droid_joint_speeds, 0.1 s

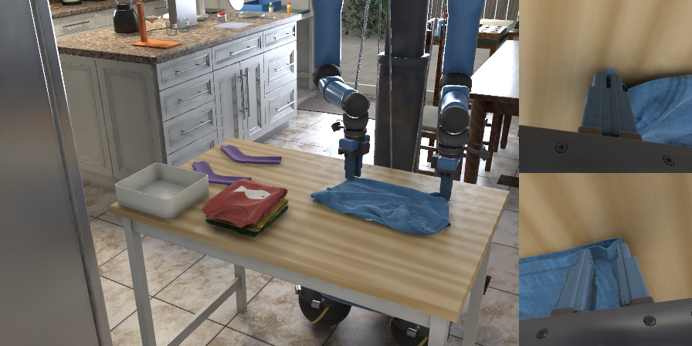R joints -37 -5 101 0 -95 -34, 340 -21 804, 0 0 -100, -94 33 0, 24. L joints 9 -12 106 0 -95 -100, 360 261 801, 0 0 -100, 100 -1 0, 3. Torso joints 734. Base. Camera 1814 457 1505, -80 -44 -41, -47 88 -3

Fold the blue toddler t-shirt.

[0.00, 0.00, 0.04, 0.00, -0.04, 0.00, 0.74, 0.00, 0.00, 0.00, 0.00, 0.00, 0.00, 1.00, 0.000, 0.000, 0.000, 0.00]
